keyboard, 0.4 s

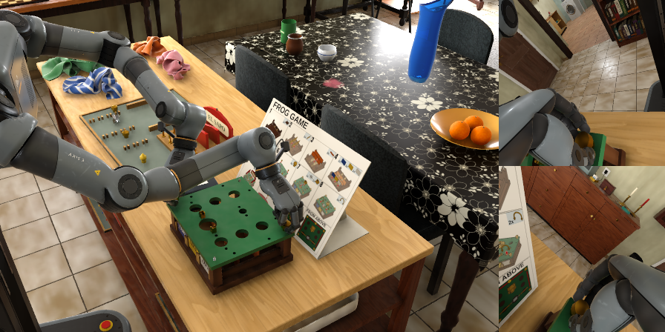R 91 851 947, -1 100 1, 60 1 -80, 17, tips 16 29 123, 25 61 124, 6 63 124, -14 43 56. L -210 851 1057, 1 100 0, 33 0 94, 17, tips 17 -30 123, 25 -65 125, 6 -63 124, -14 -43 56. Base. Camera 983, 0 58 82, 100 1 0

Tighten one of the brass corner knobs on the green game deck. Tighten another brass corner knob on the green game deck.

R> w1 e10 x14 thumb -1 -1 1 index 0 1 0 L> a1 r1 s1 e10 x15 thumb 1 -1 -1 index 0 1 -1 middle 0 2 0
